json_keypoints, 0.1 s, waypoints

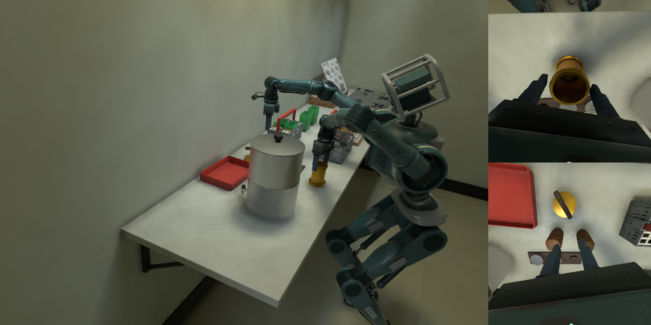R 577 -264 996, 0 0 -100, -19 -98 0, 34. L 340 -69 894, 1 0 -100, 66 75 0, 81. Base. Camera 701 1350 1574, -1 -90 -44, -100 -2 6
{"right": {"points": [576.9, -263.4, 1116.0, 582.0, -236.9, 996.0, 571.7, -290.4, 996.1]}, "left": {"points": [338.7, -68.8, 1013.8, 373.3, -31.3, 894.1, 306.4, -107.0, 893.6]}, "base": [0.0, 0.0, 0.000]}

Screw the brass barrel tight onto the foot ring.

{"right": {"points": [576.8, -263.5, 1115.5, 582.0, -237.0, 995.5, 571.6, -290.4, 995.6]}, "left": {"points": [337.6, -70.3, 1014.4, 326.4, -21.0, 894.4, 348.9, -119.5, 894.4]}, "base": [0.0, 0.3, 0.000]}
